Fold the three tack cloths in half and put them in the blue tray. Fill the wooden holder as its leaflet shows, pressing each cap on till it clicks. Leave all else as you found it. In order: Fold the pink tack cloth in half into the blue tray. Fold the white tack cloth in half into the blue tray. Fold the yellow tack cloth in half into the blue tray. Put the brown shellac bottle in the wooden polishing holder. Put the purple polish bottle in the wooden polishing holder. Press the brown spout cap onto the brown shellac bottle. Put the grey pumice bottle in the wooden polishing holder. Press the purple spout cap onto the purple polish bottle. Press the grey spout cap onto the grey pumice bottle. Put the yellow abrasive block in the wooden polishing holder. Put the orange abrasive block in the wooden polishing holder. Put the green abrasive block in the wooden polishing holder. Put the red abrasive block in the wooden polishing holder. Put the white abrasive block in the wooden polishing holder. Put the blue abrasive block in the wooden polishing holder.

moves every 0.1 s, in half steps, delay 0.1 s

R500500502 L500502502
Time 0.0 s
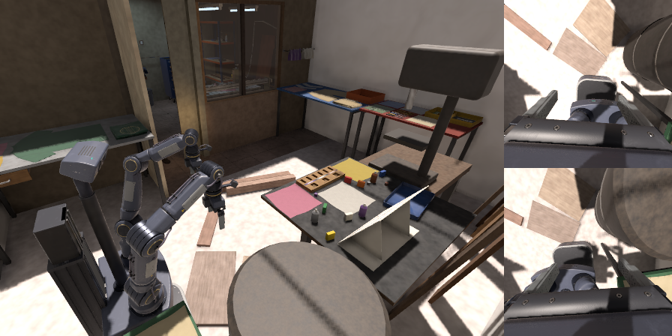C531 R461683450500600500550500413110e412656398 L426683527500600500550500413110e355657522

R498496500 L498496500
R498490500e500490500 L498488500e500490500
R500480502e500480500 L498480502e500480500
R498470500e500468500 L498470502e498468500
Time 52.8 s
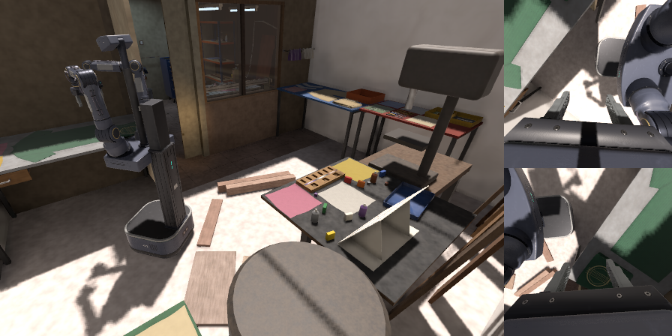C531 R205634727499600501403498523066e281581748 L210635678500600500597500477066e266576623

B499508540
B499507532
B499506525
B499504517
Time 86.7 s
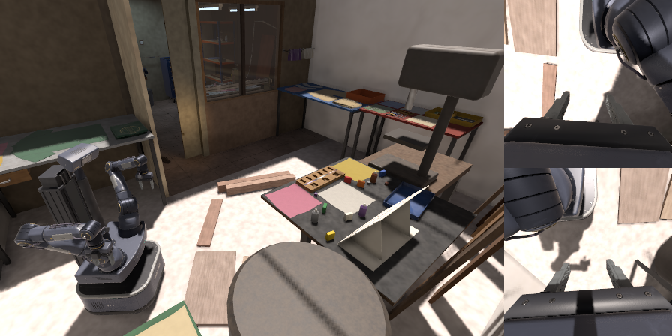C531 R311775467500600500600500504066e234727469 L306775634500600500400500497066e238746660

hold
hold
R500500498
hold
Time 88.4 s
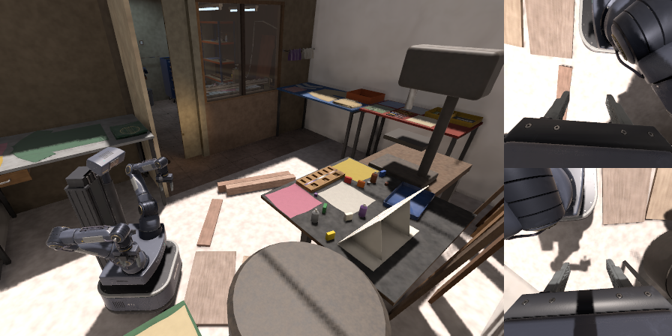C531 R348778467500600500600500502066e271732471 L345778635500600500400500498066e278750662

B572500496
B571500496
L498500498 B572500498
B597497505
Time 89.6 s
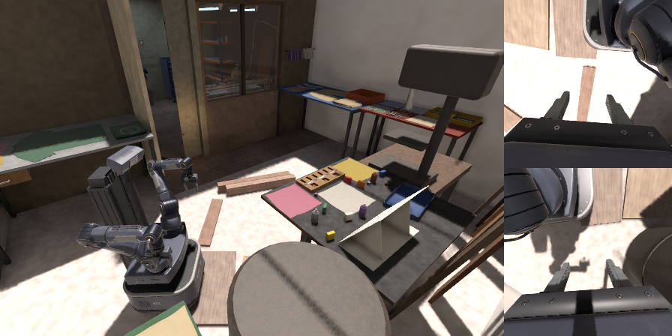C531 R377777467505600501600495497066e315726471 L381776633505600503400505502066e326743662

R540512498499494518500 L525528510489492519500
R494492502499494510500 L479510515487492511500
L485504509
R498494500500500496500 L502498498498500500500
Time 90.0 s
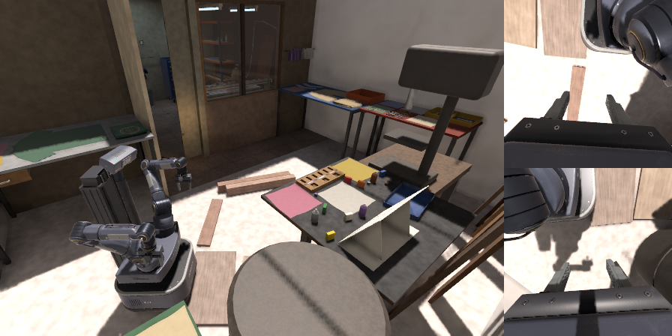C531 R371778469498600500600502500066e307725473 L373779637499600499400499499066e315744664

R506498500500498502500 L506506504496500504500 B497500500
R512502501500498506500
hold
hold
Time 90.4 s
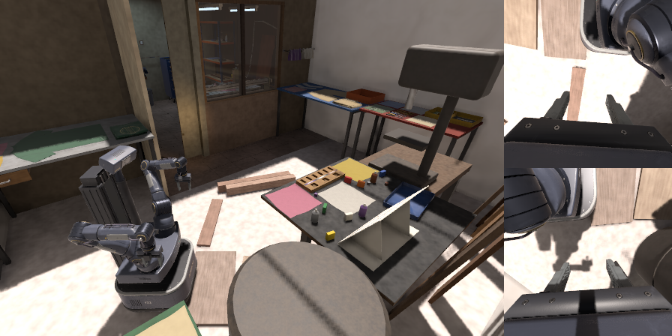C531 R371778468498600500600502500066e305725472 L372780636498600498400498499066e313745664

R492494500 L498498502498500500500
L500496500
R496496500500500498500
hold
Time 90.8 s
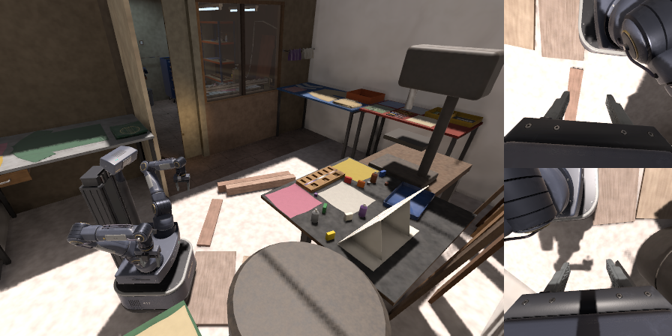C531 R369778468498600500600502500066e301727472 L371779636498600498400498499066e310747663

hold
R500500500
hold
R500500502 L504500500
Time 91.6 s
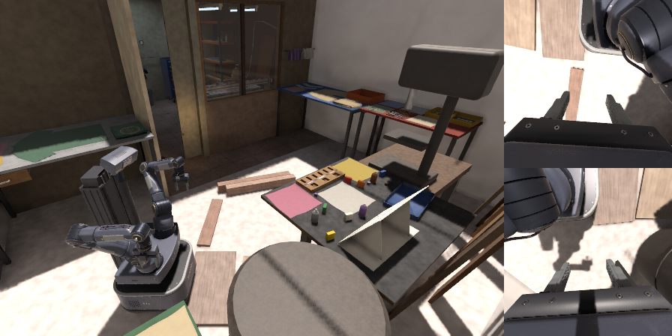C531 R367777467499600500600501500066e299728472 L369778635500600498400500500066e309748663

R542520499500500506500 B559507503
B556506501
R524510499 L522518505 B543503497
R522508501501494514500 L511524513487494515500 B525501497
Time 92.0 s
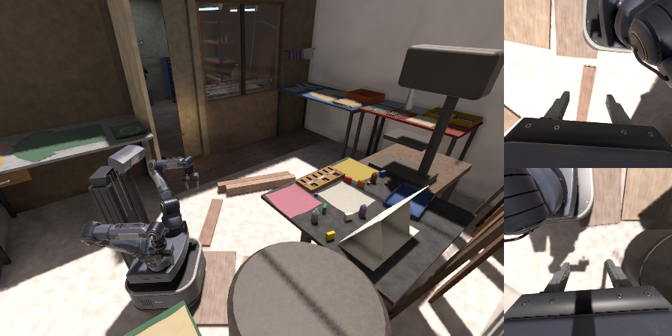C531 R390777469504600500600496498066e327725472 L392777636504600502400504501066e336743663

R524510501501494516500 L507528514485492517500
R524512503499494518500 L505528514485490517500
R522510503 L505526514
R524512503499494516500 L509526513487492515500
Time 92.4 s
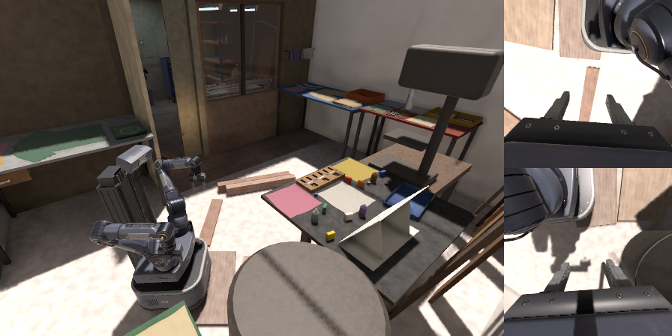C531 R398777469501600500600499499066e336724473 L399778636502600500400502500066e344742663

L509526511
R522512505499492516500 L507526512
R520512505 L505526512489492515500
hold
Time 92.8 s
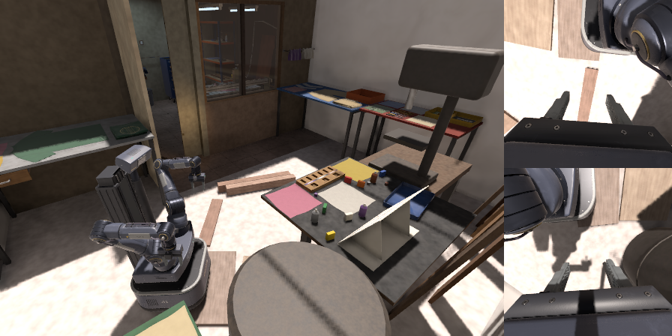C531 R398777469500600500600500500066e338723472 L399778637501600499400501500066e344742663

hold
R520512503
hold
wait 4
R545508521 L537516490493494514500e433522480
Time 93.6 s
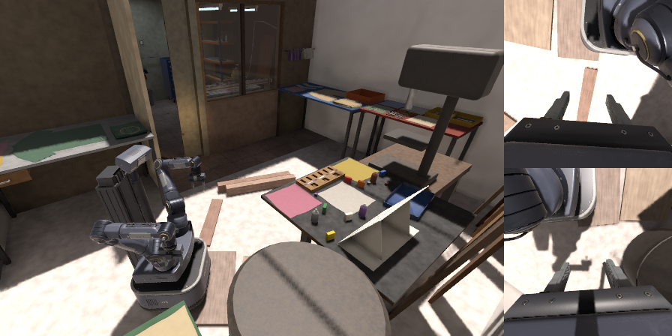C531 R398778469500600500600500500066e338723472 L399779637500600499400500499066e344742663

R572504539499494512500 L566508468497496514500e451476451
R587504547 L581504455499498514500e469466448
R585506549499496512500 L579506455499498514500e480488475
R585508551499496510500 L581508451501498512500e486500493
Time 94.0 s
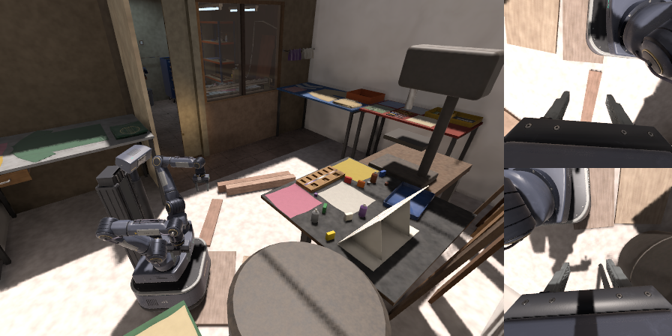C531 R410776476501600500600499500066e350718472 L411776629501600499400501500066e352726649

R585508551 L582506445503500512500
R585510553 L582506441503502512500
R583510553499496510500 L580504435503504510500
R581510555 L580506433505506510500
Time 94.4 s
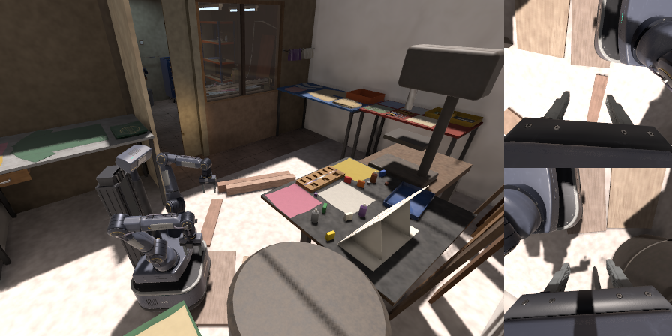C531 R425773485502600500600498499066e364715472 L426774620503600499400503500066e366717639

R581510553500496508500 L578508433
R583512555 L578508431505504510500
R581512555500494508500 L577508427505506508500
R579512555500496508500 L577510429
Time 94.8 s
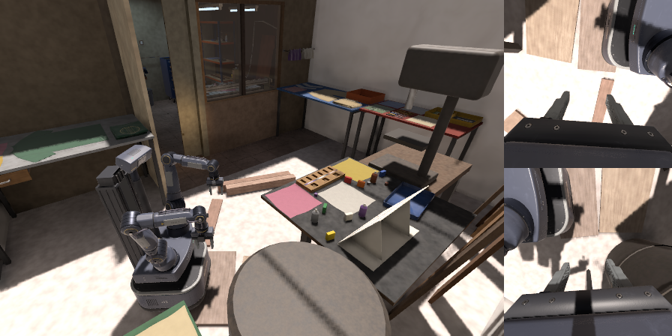C531 R439771494504600500600496499066e379714474 L440771611505600500400505500066e379713629

R577510555500496506500 L577510429507504508500
R577510555 L574510430
R577510555500496506500 L574510432507504508500
R581512557 L576510433506504506500
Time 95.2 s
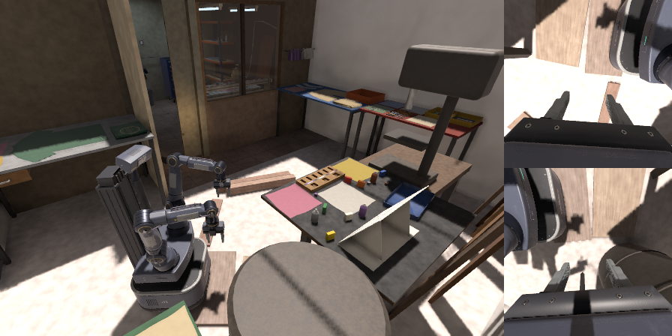C531 R453769502506600500600494500066e393715477 L454769602506600500400506500066e392712619

R579512555500498506500 L572510434
R577512557498498506500 L572510434506502506500
R573512555498498504500 L572510436508504504500
R552516541 L549514453
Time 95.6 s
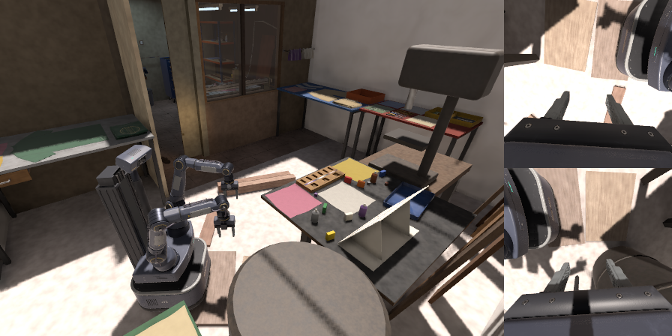C531 R465767510507600500600493499066e404717481 L466767594507600500400507500066e402714613

L524518469506502506500
hold
hold
hold
R511518515 L507516478e404470534
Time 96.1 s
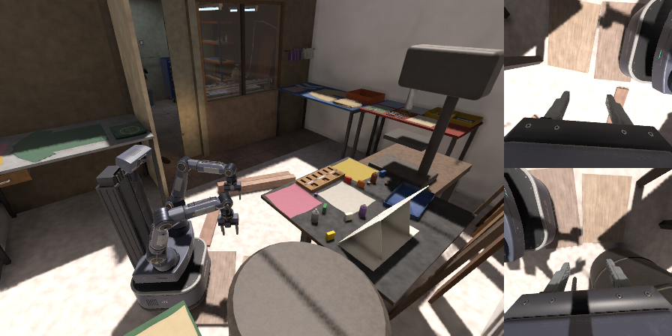C531 R468766512508600500600492499066e409719483 L469767592508600500400508501066e406715610

R511512517e407462474 L507510478e404464534
R511504517500496508500e409456476 L509504479e406458536
R511498517e407446478 L509498479507502508500e407452540
R511494517e407438482 L509492477e407444540
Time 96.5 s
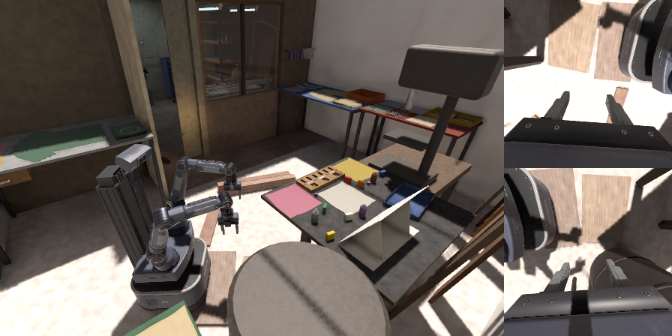C531 R468764512508600500600492500066e409716482 L469764592508600500400508501066e406712609

R511490517e407432482 L509486477e407436540
R511484517497498510500e409428482 L509480477e407432540
R513480517e411428482 L510478475507502510500e407432538
R515476519499496512500e411428482 L510472475e407432538
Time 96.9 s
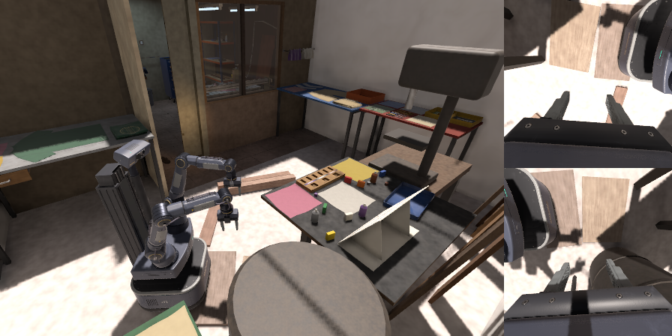C531 R468756512508600500600492499066e410708482 L469756592508600500400508501066e407704608

R515482521e409426482 L512478475e407430538
R515488521e409424482 L512484475e405428538
R515490521e407424480 L512486473e406428536
R515490521497496512500e409424480 L512486471509504511500e406428536
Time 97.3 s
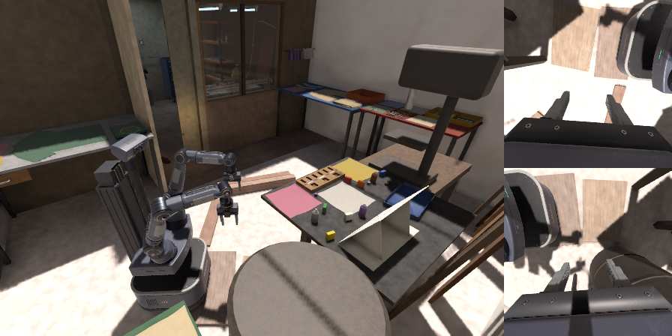C531 R468746512507600500600493499066e411699483 L469746592508600500400508501066e407695608

R515492523e409424482 L512488469e406428536
R514494525e409424482 L512490471509502513500e406428536
R516494525e407424482 L512488471e406428536
R517498523e409424482 L514494471e406428536
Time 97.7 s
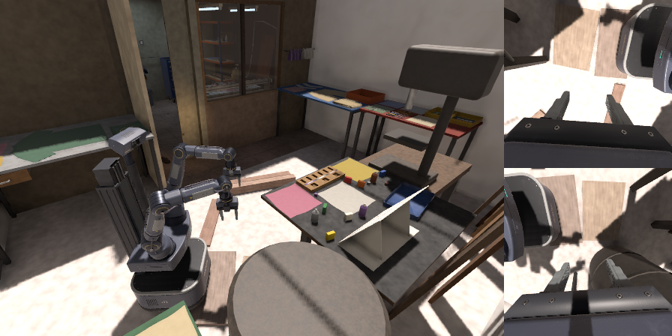C531 R468738512508600500600492499066e411693483 L469738592508600500400508501066e408689608

R516496525497494514500e409424482 L514494469e406428534
R518498525e409424482 L514496471511502513500e406428534
R520500527e409424482 L514498471e406428534
R520500527e409424482 L516498471e406426534
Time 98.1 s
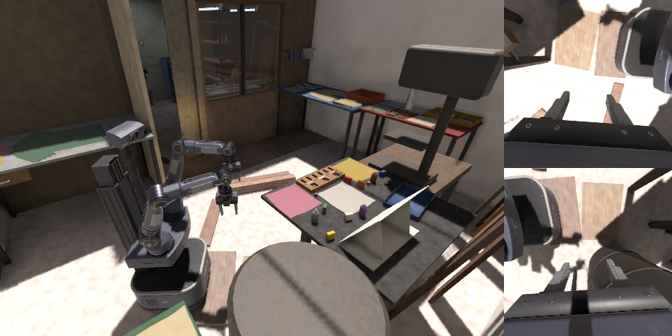C531 R468729512508600500600492500066e412684483 L469729592508600500400508501066e408680608

R522498529499496514500e409424482 L518494471e406428534
R524498530e409424482 L520496471e406428534
R524500530e409424480 L520500471e406426534
R526502530e409422480 L522500471e406426534
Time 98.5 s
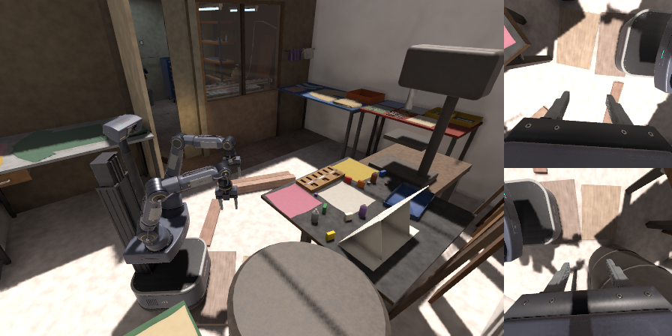C531 R469719512508600500600492499066e412675483 L469720592508600500400508501066e409671607

R528500530e409422482 L524498471e404424534
R530496532e409422484 L526496472511500513500e404424532
R532496530e409420482 L528494472e404424532
R534498532499496512500e407420482 L530496472511498513500e404424532
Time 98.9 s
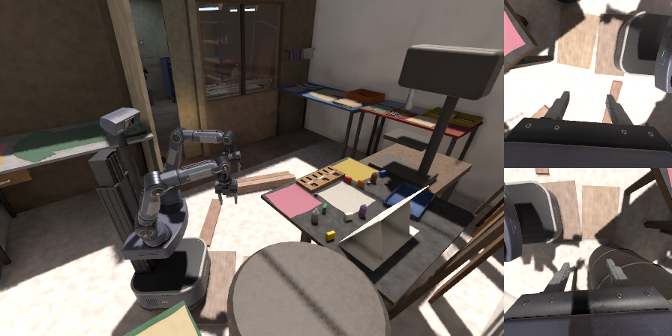C531 R468711512508600500600492499066e413667484 L469711592508600500400508501066e410662607

R536496532e409420482 L532496472e406424532
R536496532e409420482 L534496472e404424532
R538496532e409422482 L536496474e404424532
R540498535e409420482 L538498472e404424532
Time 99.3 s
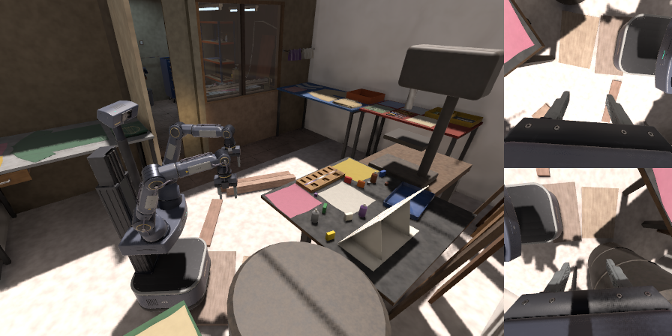C531 R468700512508600500600492499066e414655484 L469700592508600500400508501066e411651607

R542498535e409420482 L540498472e404424532
R546496535501498512500e409420482 L542494473511498511500e402422530
R546496535e409420482 L544494473e402422530
R548494537e409420482 L544494473e404422530
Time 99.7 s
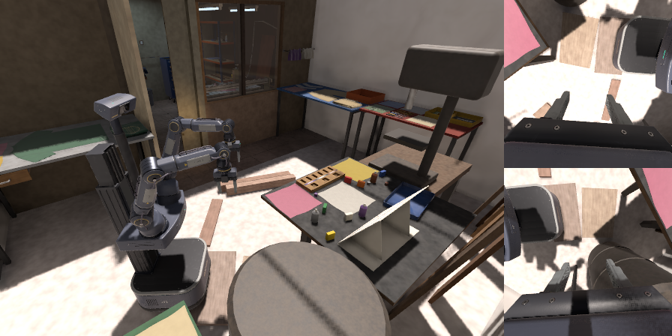C531 R468691512508600500600492499066e414647484 L469691592508600500400508501066e411643607

R550494537e409418482 L546494475513496511500e404422530
R552494537501496510500e409418482 L550492475e404420530
R554496537e409418482 L552494475e404420530
R556494540e409418482 L552494475e404420530
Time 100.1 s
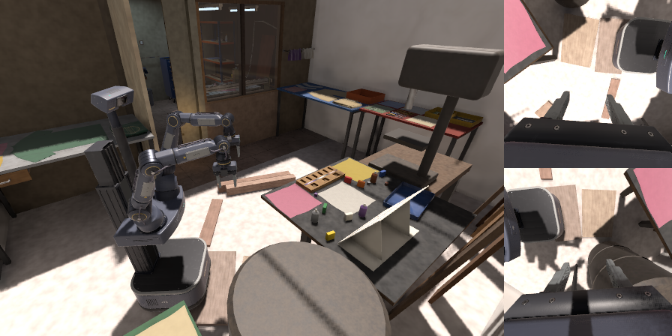C531 R468682512508600500600492499066e415638484 L469682592508600501400508501066e412634606

R556492540e411418484 L554492475e402420530
R558492540e411418484 L556492475e402420528
R560496540e411418482 L558494476e402420528
R562500540e409416482 L560498476511494509500e402418530
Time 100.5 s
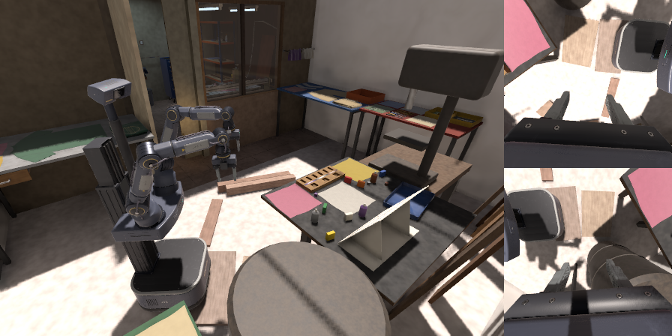C531 R468673512508600500600492500066e416629484 L469673592508600500400508501066e412625606

R564504540e409416482 L562504476e402418530
R564512542503498510500e407426482 L562512476e402430528
R564518542e407440482 L564520476e402442528
R564528542e407450482 L563528478e402454530
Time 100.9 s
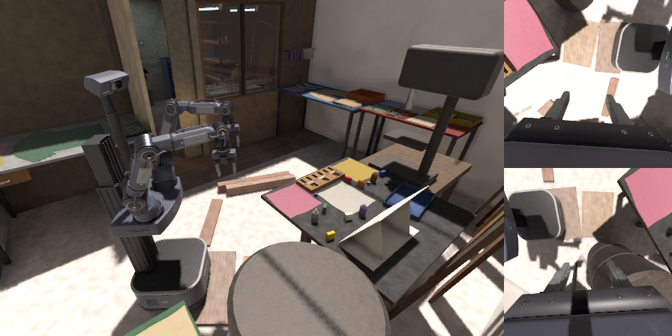C531 R468667512508600500600492499066e416622484 L469667592509600500400509501066e413618606

R564532542501498510500
hold
L562536476
hold
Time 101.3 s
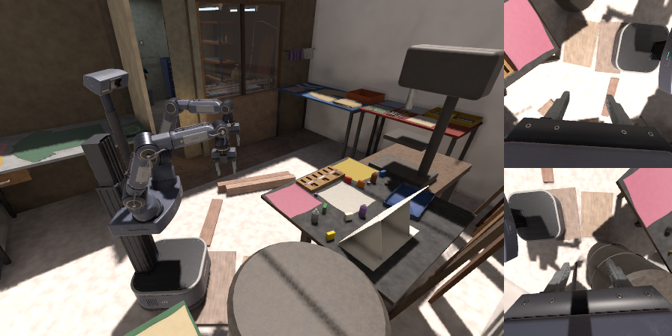C531 R468666512508600500600492499066e416622484 L469666592509600500400509500066e413618606

hold
R566534542 L562534476
R566526542e409448482 L564524476e402450528
R566510542e409434482 L565508478e402434528
R570492542e409420482 L569492478e404422526
R574480543503500508500e411416484 L571480478514494507500e404418526
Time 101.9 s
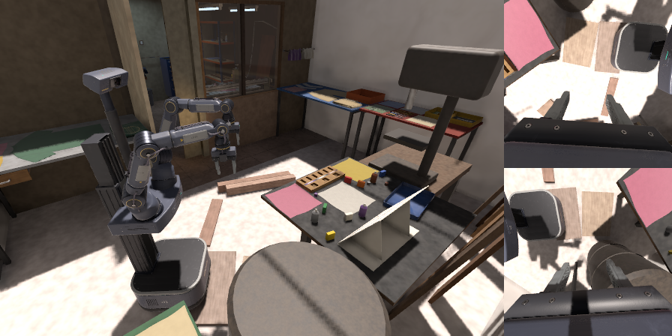C531 R468663512508600500600492500066e416618485 L469663592508600500400508501066e413613606

R576482543e411416484 L574482476e404418526
R578486543e411418484 L575486479e404420526
R577492545e411418484 L577492479e404420526
R579494545e411416484 L579492479e404418526
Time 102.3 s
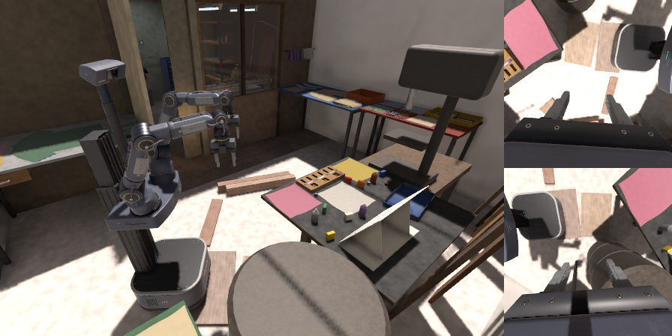C531 R468653512508600500600492499066e417611485 L469653592509600500400509501066e414607606

R581494545e411416482 L581492479e404418526
R583490547505500508500e411416482 L583490481516492507500e402416526
R585494547e409414482 L585496481e402414526
R585510547e409422482 L585510479e400422526
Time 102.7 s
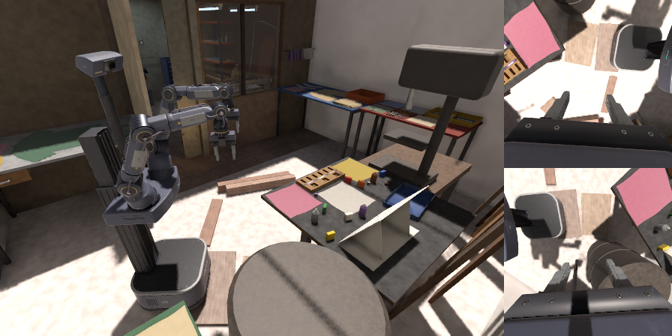C531 R468643512508600500600492499066e417600485 L469643592508600501400508501066e415596606

hold
hold
hold
hold
